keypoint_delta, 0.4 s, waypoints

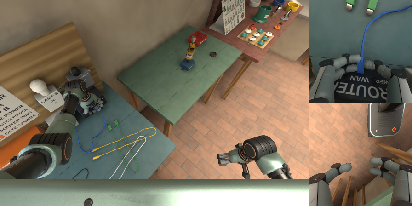R 342 740 139, -1 100 0, -100 -1 1, 37, tips 0 -27 129, 12 26 130, -12 26 130. L -337 784 434, 9 99 5, -68 10 -73, 7, tips 0 14 129, 12 -7 131, -12 -12 130. Base. Head 0 58. Camera 817, 0 85 52, 100 0 0

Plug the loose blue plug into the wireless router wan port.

R498500502505499500496500500t500500500i500500500m500500500 L503500498504499507494500497t500481488i500517489m500516491 B500500500 E499499
